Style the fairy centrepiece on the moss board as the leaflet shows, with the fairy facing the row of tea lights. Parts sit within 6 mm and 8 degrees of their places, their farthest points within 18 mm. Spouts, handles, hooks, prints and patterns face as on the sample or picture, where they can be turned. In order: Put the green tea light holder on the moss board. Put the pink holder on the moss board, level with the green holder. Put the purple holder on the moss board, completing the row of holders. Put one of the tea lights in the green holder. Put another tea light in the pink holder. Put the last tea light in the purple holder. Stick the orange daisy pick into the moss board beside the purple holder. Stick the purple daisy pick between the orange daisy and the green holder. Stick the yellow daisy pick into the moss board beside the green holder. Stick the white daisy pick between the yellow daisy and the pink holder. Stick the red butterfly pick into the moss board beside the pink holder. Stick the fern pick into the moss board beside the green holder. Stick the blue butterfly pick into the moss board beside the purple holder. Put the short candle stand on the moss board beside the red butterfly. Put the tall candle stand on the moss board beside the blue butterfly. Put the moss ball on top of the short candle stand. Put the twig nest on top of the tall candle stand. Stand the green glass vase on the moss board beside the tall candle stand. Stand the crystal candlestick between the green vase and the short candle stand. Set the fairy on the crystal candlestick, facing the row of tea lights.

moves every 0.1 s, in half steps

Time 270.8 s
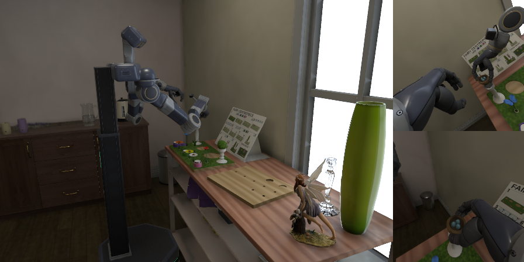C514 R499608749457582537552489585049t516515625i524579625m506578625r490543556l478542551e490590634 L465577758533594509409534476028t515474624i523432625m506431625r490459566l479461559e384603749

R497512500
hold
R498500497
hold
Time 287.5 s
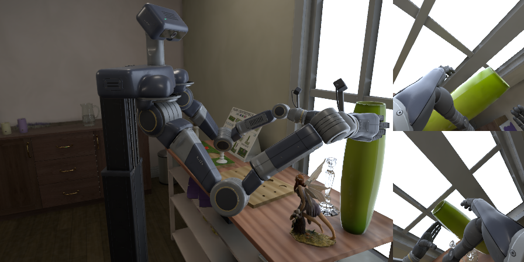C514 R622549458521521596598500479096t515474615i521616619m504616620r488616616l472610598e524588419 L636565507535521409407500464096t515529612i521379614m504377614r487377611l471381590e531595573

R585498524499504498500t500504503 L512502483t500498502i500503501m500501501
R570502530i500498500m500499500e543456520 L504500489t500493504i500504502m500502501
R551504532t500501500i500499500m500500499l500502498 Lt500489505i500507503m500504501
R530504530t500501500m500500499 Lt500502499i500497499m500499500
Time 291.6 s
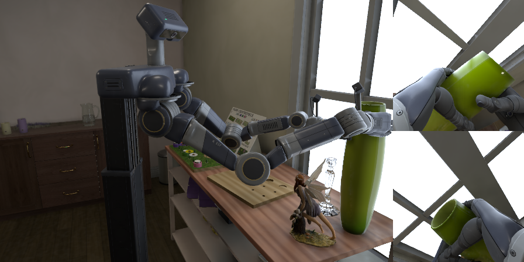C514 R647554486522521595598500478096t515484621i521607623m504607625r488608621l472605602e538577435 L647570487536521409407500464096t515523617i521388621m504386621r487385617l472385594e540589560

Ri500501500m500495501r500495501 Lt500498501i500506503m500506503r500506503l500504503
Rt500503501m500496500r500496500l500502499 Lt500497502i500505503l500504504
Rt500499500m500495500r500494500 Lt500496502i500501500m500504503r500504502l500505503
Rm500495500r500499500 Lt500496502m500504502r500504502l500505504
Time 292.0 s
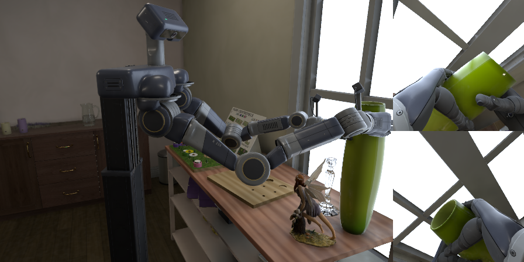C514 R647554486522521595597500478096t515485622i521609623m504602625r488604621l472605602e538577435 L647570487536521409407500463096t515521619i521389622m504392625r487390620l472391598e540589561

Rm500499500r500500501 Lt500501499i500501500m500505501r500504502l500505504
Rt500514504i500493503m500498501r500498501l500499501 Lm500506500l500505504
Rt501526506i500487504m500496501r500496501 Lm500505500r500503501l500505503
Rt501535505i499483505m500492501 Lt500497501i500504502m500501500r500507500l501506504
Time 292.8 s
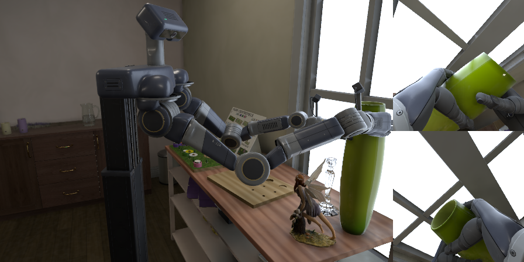C514 R647554486521521595598500478096t515490623i521606624m504601625r487604621l472604602e538577435 L646570487535521409407500464096t516518620i521392623m504396625r487396621l473401605e540589561

Ri500485504r500494501
hold
Lt499474504
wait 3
R496498505 L499498498t497474504m500511501l499500500
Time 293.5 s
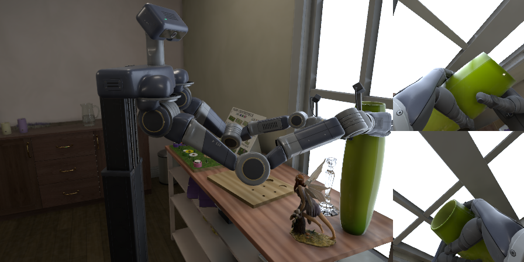C514 R647554486521520596598500478096t515490623i521605624m504601625r487604621l472604602e538577435 L646570487535521409407500464096t516518620i521393623m504396625r487396621l473401605e540589561

R496496505 L499496498
R496494505 L499492498
R496490505 L499490498
R496484505 L499484498
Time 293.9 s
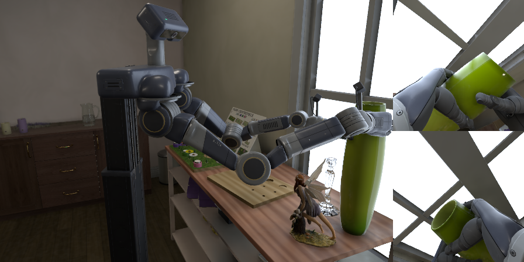C514 R647554486521521596598501478096t514490623i521605624m504601625r487604621l472604602e539576435 L647569487535521409407499464096t515518620i520393624m504396625r487396621l472402606e540588561

R496480505 L497478500
R494472505 L494472499
R491466504 L492466499
R490466503t505528504i500486504r501493502 L490466497t500475504i501515504r501508502
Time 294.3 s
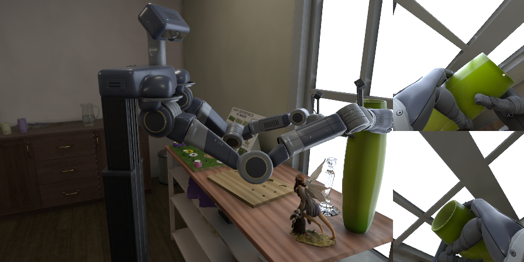C514 R648551486521521596598501478096t512490623i520605624m503601625r487605621l472604602e539575435 L647567487535521409407499464096t513517620i520393623m503396625r487396621l472402606e541588561

R491468502 L492466499
R494474502
Rt507529504i500487503r501494501
hold
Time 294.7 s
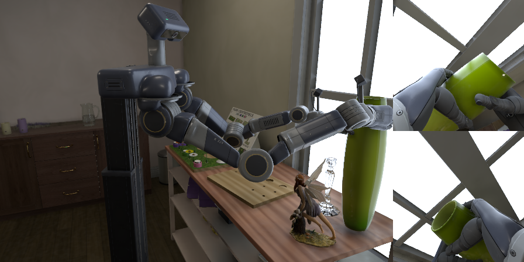C514 R648549486521521595598501478096t512489623i520606624m504601625r487604622l472604602e540574435 L647565487535521409407499464096t513517620i520394624m503396625r487396622l472402606e542587560

hold
Lt501477504m501512501r501508502
hold
Rt508529504m500492501
hold
L496486501
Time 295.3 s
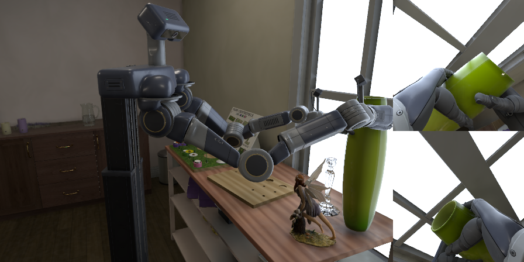C514 R648549486521521596598501478096t513489623i520606624m503601626r487604622l472604602e540574435 L647565487535521409407499464096t514516621i520393623m503395625r487395622l472401605e541587560

R492482503 L496480501
R491472504 L496472501
R490462503 L494462499t500479503i502516505m501514501l500501500
R490454503t509529504m500492500r500494501e511472494 L494454499
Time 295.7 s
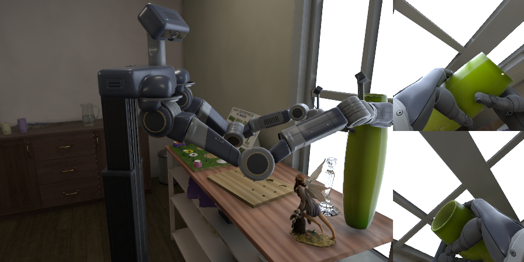C514 R648546486521521595598500478096t513489623i520606624m503601626r487604622l472604602e540572435 L647561487535521409407500464096t514515622i520391623m503394625r487394622l472401605e542586560

R491444504e512464493 L496444501
R491434504 L497432500t500481503i501520506
R489422506 L497420500
R489414506 L496414501e526450495
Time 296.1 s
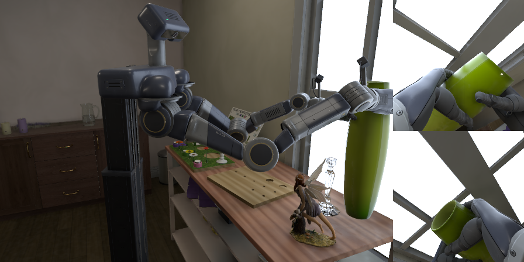C514 R648534485521521595598500478096t514489623i520606624m503601626r487604622l472604602e543565433 L647550487535521409407500464096t515516622i520390622m503394625r487394622l472402605e546581560

R488410507 L496410501e526446498
R488410507 L495410504t499481503i502519506
R489410508 L495410504
R487410510 L494410505t498482503
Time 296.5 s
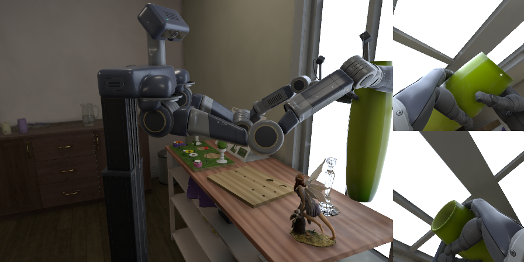C514 R648517486521521595598500478096t515489623i520606624m503601626r487604621l472604602e546553434 L646533487535521409407500464096t515516622i520389622m503394625r487394622l472402605e551570559

R484410512 L489410506
R479412516 L486412511
R474414522 L479414516e514448502
R469418528 L475416524e512450509
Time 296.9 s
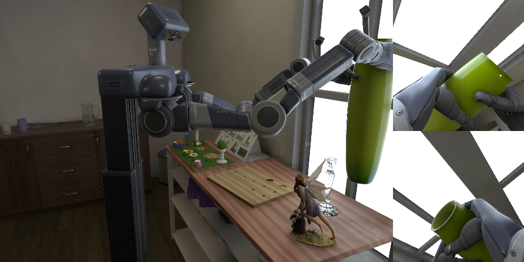C514 R646501488521521595598500478096t515489623i520606624m503601626r487604621l472604602e547540437 L645517489535521409407500464096t515516621i520389622m503394625r487394622l472402605e554561559

R463422538 L468422531e508458514
R458430544 L463428538
R453438550 L458438544
R448448557e498478511 L454446549
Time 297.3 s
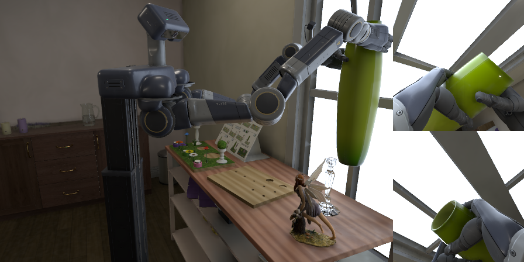C514 R639488496521521595598500478096t515489623i520606624m503600626r487603621l472604602e547533439 L638504497535521409407499464096t514516621i520390622m503394625r487394622l472402605e555555564

R446456561e497486510 L450456553
R442464563t506530504i499486504 L446464555
R441474564 L446474555
R441480562 L445480554
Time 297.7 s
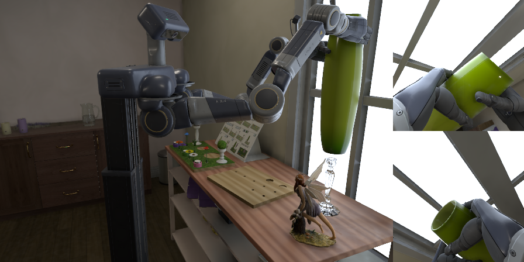C514 R629482508522521595598500478096t515489623i520605624m503600626r487603621l472604602e547532441 L628498509535521409407499464096t514516621i520390622m503394625r487394622l472402605e553555571

R446486555 L450486547
R453488548 L457488540i502521506r501510502l499501501
R463490538 L468490527e492504523
R472492526 L476490518
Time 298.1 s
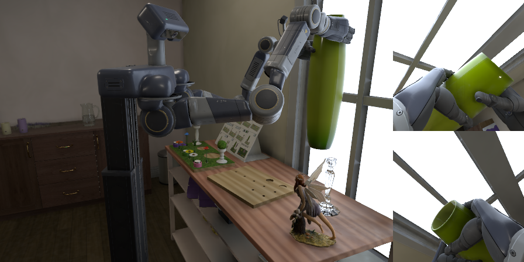C514 R621481518522521595598500478096t514489623i519605624m503601626r487604621l472604602e548533443 L620497519535521409407499464096t514516621i520391623m503394625r487394622l471401605e551558578

R481492514 L485492506
Rt506530504i500488503m501492500r501494501 L490492497m501515501l501503501
hold
hold
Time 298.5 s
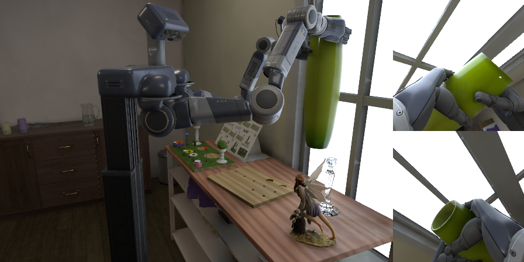C514 R620481520521521595598500478096t514489623i520606624m503600626r487603621l472604602e548534443 L619497521535521409407499464096t514516621i520391623m503394625r487394622l472402605e551558579

Ll500497498 B500501501
B497505508
R489490506 B492514522
Lt500483502m500515501l500494497 B487525538
